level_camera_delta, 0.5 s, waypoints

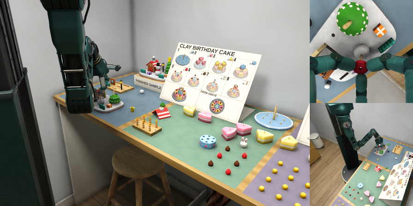R -256 424 1072, -2 100 4, -47 3 -88, 20, tips 0 -19 136, 16 9 135, -16 9 136. Base. Camera 498, 0 41 91, 100 0 0

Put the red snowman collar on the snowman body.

R500531501501500501485t500502499i498499499m503499498 B500500500
